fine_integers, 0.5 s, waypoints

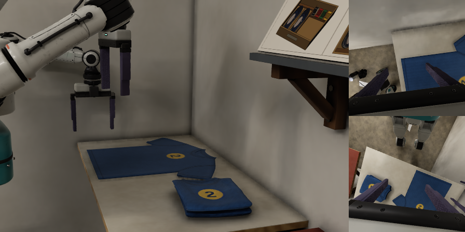R 441 9 303, 0 0 -100, -1 100 0, 128. L 507 382 98, 0 0 -100, 98 -21 0, 128. Base. Camera -38 -1137 489, 50 84 -21, 86 -51 2
44064,859,30255,125,-31406,19,12800,50747,38162,9843,-24429,-19730,27,12800,0,0,0

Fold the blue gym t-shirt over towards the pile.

44073,442,30263,43,-31408,20,12800,51080,37670,9821,-24480,-19670,15,12800,1,0,2
